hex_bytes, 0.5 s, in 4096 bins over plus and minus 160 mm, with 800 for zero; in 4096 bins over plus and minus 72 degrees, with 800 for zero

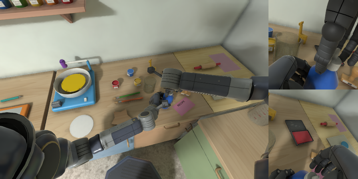R 191 518 370, 0 100 0, 65 0 76, 43, tips 15 17 124, 21 76 125, 4 76 126, -12 76 122, -28 79 110. L 188 602 367, 77 57 27, 31 3 -95, 48, tips 16 -16 125, 21 -79 125, 4 -78 126, -12 -73 122, -27 -72 109. Camera 667, 0 80 60, 100 0 0

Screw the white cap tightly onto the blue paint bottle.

7FB7F08068037FA3148B0800800800800800800800800800800800800800800800802804803800800800A81800800800800800800800800800800800800800800800
